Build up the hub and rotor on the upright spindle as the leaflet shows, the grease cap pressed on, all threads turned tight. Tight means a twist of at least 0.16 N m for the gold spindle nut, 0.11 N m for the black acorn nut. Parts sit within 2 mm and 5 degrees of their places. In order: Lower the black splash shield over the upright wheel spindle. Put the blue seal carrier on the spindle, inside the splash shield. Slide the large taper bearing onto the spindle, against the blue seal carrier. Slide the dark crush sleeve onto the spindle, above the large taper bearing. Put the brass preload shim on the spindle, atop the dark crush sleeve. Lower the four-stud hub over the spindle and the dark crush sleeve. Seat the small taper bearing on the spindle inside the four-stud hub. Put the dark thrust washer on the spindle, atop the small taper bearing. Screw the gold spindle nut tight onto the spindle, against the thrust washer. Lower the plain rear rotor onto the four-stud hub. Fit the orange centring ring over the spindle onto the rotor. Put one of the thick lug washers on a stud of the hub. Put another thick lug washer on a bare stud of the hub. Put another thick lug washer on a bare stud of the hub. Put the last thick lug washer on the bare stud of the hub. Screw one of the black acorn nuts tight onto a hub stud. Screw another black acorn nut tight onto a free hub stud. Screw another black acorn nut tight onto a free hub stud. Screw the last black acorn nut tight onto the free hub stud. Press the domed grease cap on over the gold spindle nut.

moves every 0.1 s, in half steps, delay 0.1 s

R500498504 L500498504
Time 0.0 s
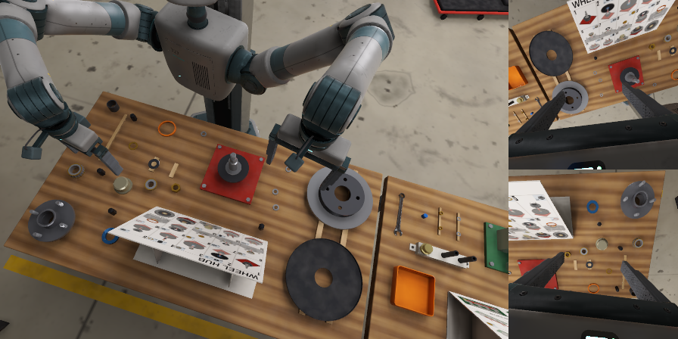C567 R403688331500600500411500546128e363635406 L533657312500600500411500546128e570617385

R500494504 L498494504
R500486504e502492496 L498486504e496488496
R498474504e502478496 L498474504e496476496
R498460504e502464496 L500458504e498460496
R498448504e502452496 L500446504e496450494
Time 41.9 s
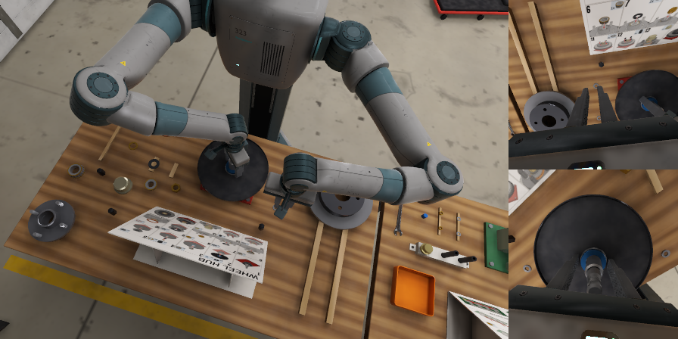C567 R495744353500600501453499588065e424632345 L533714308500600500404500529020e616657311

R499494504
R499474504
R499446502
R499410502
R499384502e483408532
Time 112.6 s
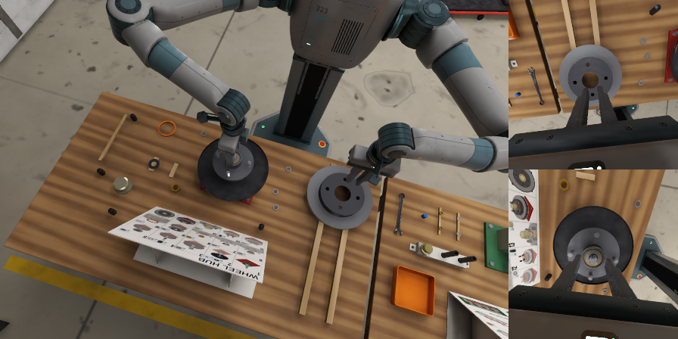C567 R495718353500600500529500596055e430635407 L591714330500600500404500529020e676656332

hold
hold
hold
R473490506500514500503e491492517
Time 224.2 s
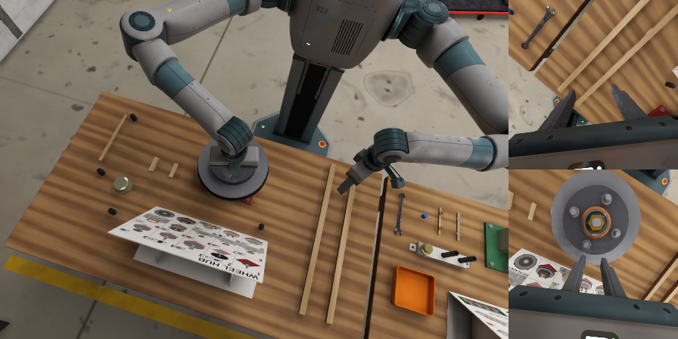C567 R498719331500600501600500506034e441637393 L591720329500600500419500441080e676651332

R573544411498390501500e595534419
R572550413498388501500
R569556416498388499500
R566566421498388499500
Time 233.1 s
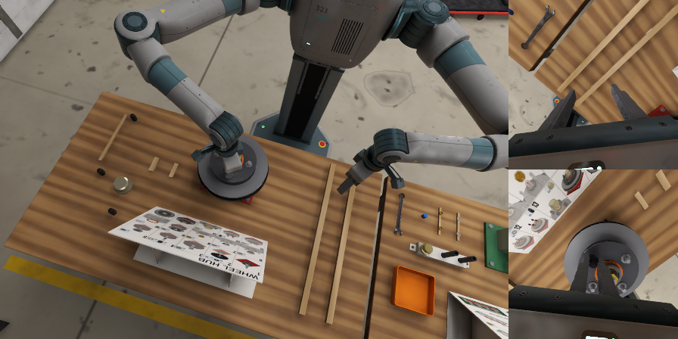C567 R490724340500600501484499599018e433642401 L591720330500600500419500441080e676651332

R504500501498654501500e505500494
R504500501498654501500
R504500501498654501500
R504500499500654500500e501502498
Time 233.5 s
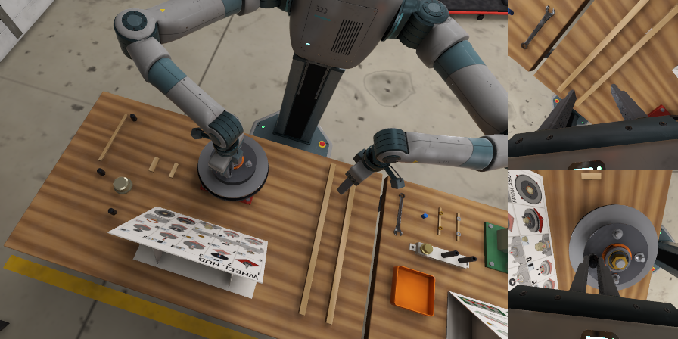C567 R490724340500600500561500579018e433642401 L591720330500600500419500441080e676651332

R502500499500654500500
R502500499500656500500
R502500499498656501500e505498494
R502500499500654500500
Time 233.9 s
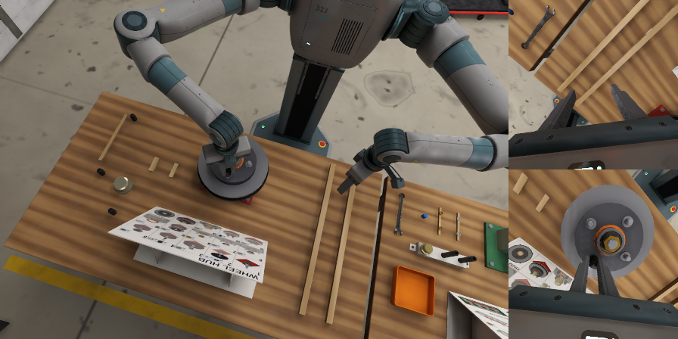C567 R491724340500600500598500519018e433642401 L591720330500600500419500441080e676651332

R502500499500654500500
R502500499500654500500e505498494
R502500499500654500500
R502500499500654500500
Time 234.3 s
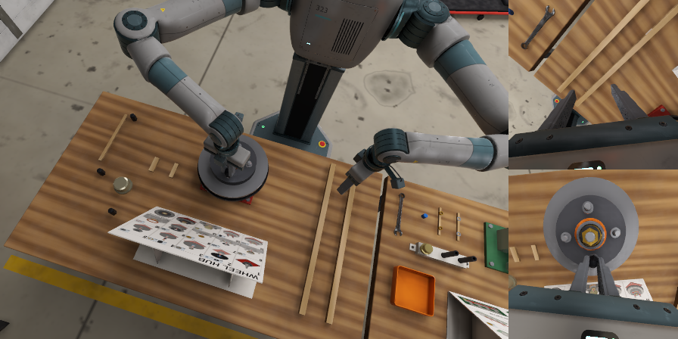C567 R491724340500600500574500433018e433642401 L591720330500600500419500441080e676651332

R502500499500654500500
R502500499500654500500e505500494
R502500499500656500500
R500500500500648500500
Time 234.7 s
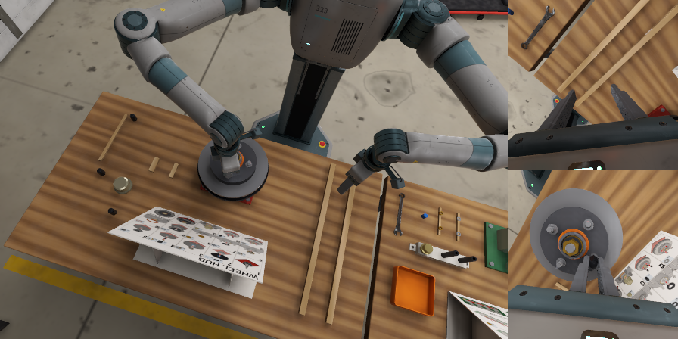C567 R491724340500600500512500401018e433642401 L591720330500600500419500441080e676651332

R500500500500610500500
hold
hold
hold
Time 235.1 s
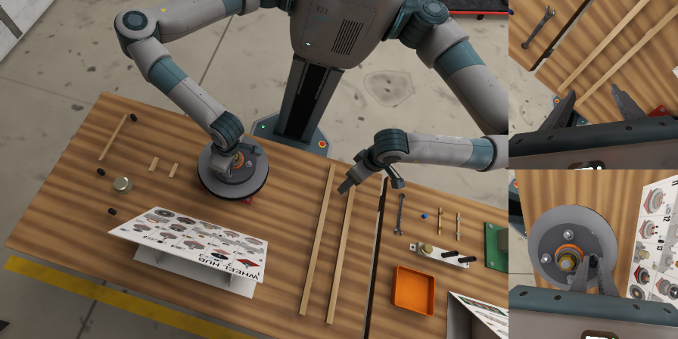C567 R491724340500600500456500410018e433642401 L591720329500600500419500441080e676651332

hold
R501498502500502500500
hold
hold
R501500502500500500510
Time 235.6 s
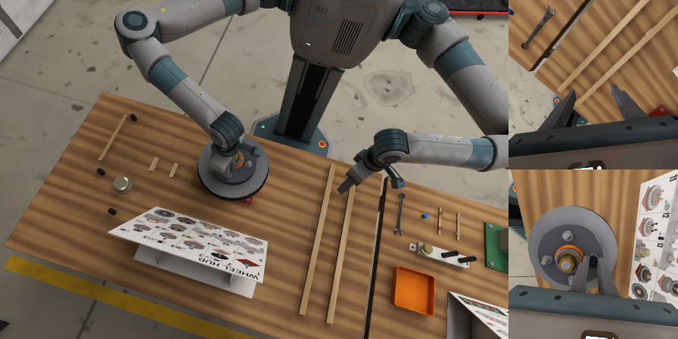C567 R491724340500600500455500411018e433642401 L591720329500600500419500441080e676651332

hold
hold
R501498502
R501498502500494500500
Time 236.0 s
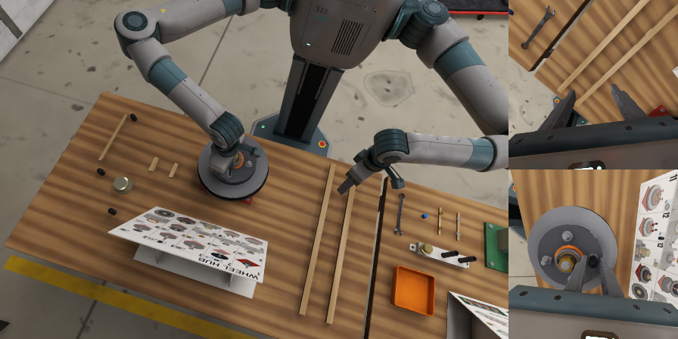C567 R491724340500600500455500411028e433642401 L591720329500600500419500441080e676651332

R501498502500456500500
R501498502500412500500e505496494
R501498502500378500500
R501496502500360500500
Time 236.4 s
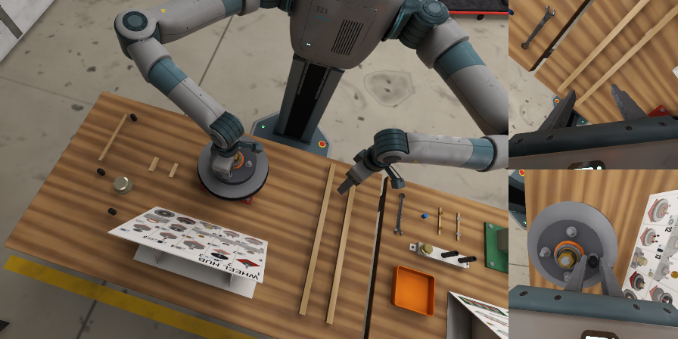C567 R491724340500600500480500402028e433642401 L591720329500600500419500441080e676651332

R501498502500354500500
R501498502500352500500
R501498502500350500500e501504498
R501498502500350500500
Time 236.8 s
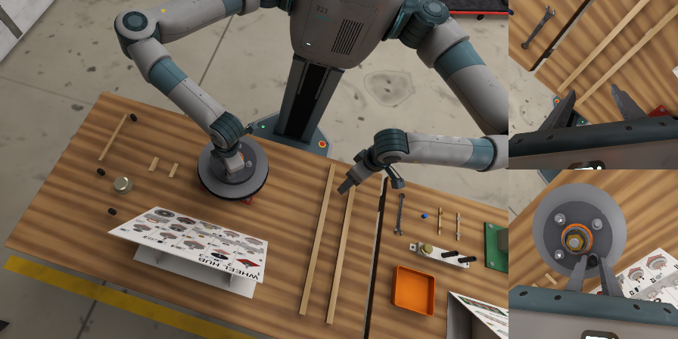C567 R491724340500600500554500416028e434642401 L591720329500600500419500441080e676651332

R501498504500350500500
R501498504500350500500e500498500
R501498504499350498500
R501498502499350498500
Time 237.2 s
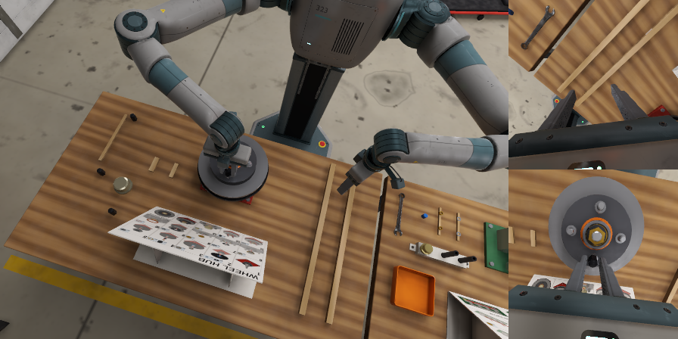C567 R491724340500600500598500481028e433642401 L591720329500600500419500441080e676651332

R501498502500350500500
R501498502500352500500e501502498
R501498502500352500500
R501498502500350500500
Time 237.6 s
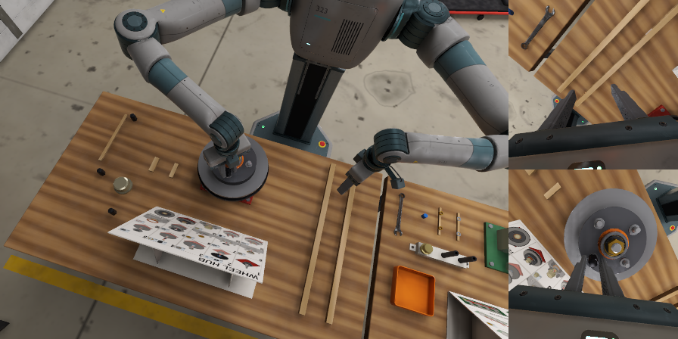C567 R491724340500600500576500565028e433642401 L591720329500600500419500441080e676651332

R501498502500350500500
R501498502500350500500e505500494
R501498502500350500500
R501498502500350500500
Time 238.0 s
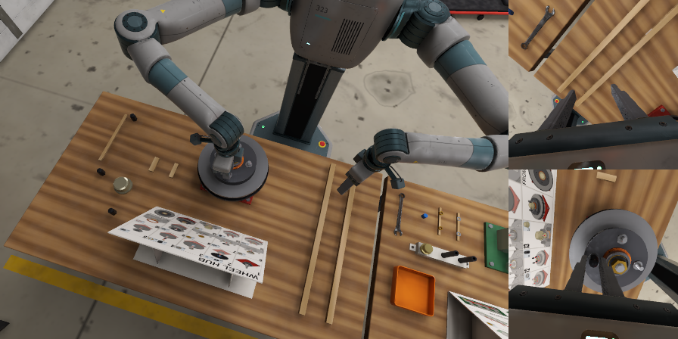C567 R491724340500600500505500600028e433642401 L591720329500600500419500441080e676651332

R501498504500350500500
R501498504500350500500e505500494
R501498504500350500500
R501498502500350500500
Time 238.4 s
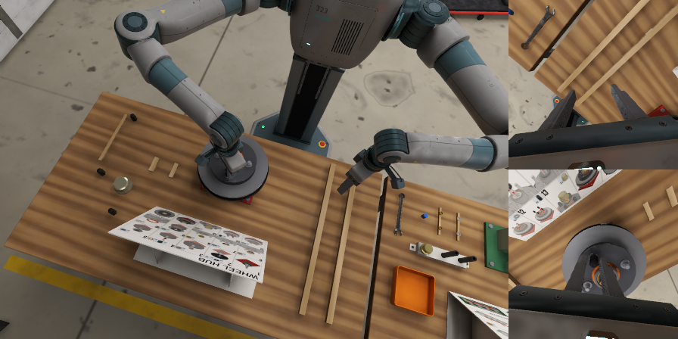C567 R491724340500600500439500579028e433643401 L591720329500600500419500441080e676651332

R501498502500350500500
R501498502500358500500
R501498502500396500500e505498494
R501498502500440500500
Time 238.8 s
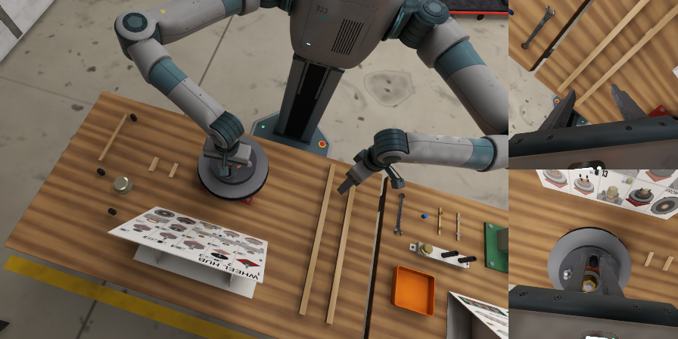C567 R491724340500600500400500506028e433643401 L591720329500600500419500441080e676651332

R501498502500474500500
R501498502500490500472
hold
hold
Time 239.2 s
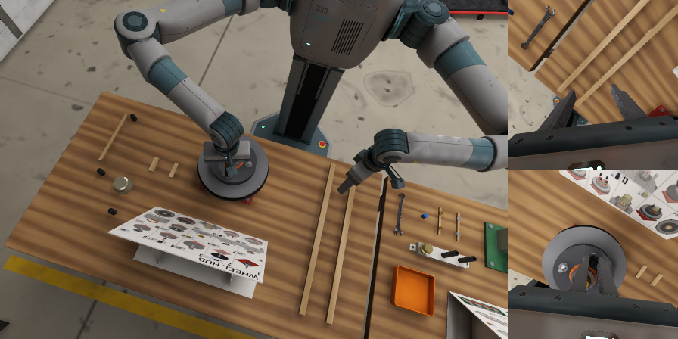C567 R491724340500600500400500495018e433642401 L591720329500600500419500441080e676651332

hold
R501498502500508500500
R501498502500546500500
R501498502500588500500
R501498502500624500500
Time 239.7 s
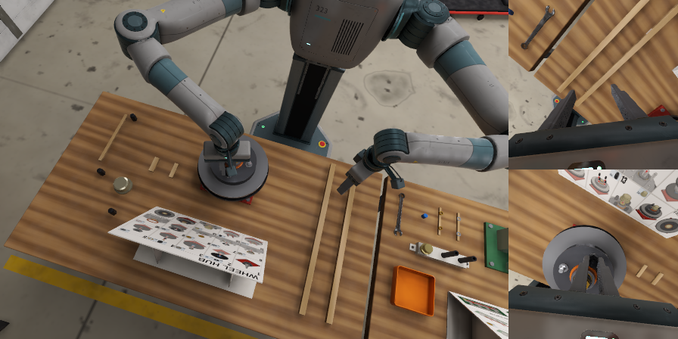C567 R491724340500600501400500500018e433642401 L591720329500600500419500441080e676651332

R502498501500640500500
R502498501500646500500e505498494
R502498501500648500500
R502498501500650500500
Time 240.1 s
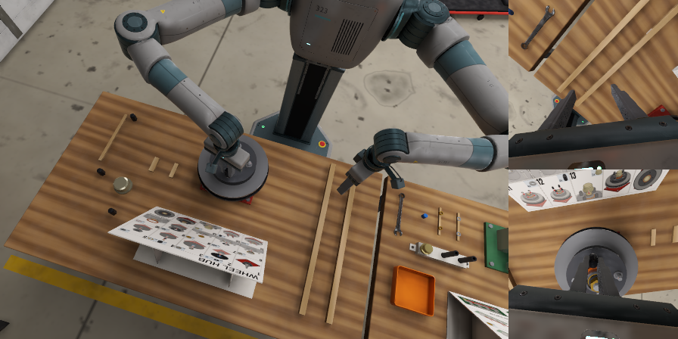C567 R491724340500600501430500571018e433642401 L591720329500600500419500441080e676651332

R502498501500650500500
R502498501500650500500e505500494
R502498501500650500500
R502498501500650500500
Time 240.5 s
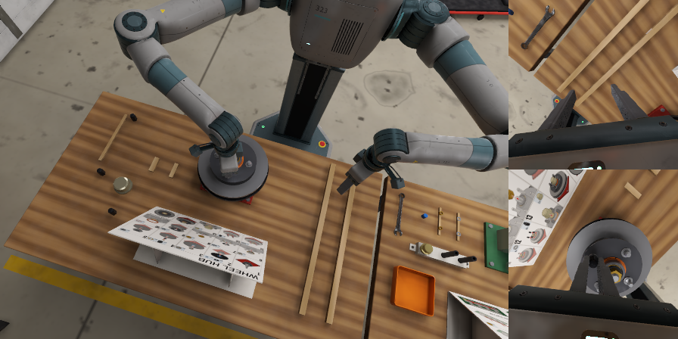C567 R490724340500600500493500600018e433643401 L591720329500600500419500441080e676651332

R502498501500650500500
R504498501500650500500e505498494
R504498499500650500500
R502498499500648500500
